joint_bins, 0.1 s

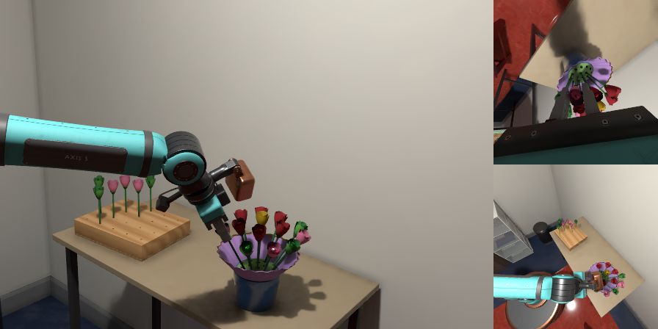R joints 50 -20 118 16 53 -6, 420 -348 224, 47 -22 -86, 71 67 22, 24. Base. Camera -539 -761 735, 88 34 -32, 38 -93 6

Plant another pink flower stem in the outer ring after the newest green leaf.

127 130 130 128 124 128 51 128 128 128
